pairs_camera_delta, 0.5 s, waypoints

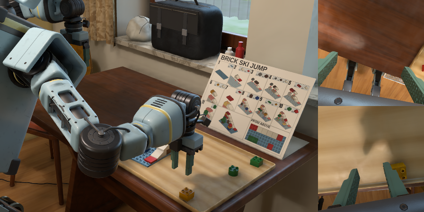R 68 185 1203, -2 91 40, 75 28 -60, 42. L -329 -179 1582, -2 92 39, 80 25 -55, 110. Base. Camera 711, 2 -92 -39

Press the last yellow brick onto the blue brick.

R: position x=+11 y=+41 z=-47 rotation rx=-0.5 ry=+0.5 rz=+0.1 | L: position x=+0 y=+0 z=+0
